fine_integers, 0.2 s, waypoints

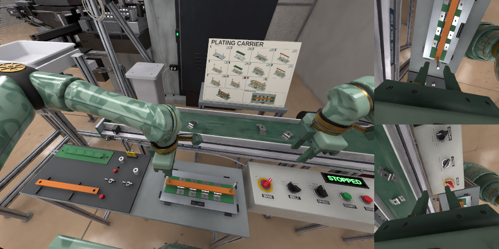R 444 -303 994, 0 0 -100, -100 0 0, 41. L 349 103 953, 0 -1 -100, -100 -5 0, 36. Base. Head 9 46. Camera 146 13 1374, 69 11 -72, 16 -99 0
44433,-30324,99358,-22241,22151,62,4088,34901,10292,95268,22781,-21599,100,3612,0,0,0,1621,8010

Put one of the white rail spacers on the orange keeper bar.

44420,-30286,99387,-22243,22157,55,4088,36059,15066,95041,23792,-20531,13,3612,23,-19,4,1624,8009
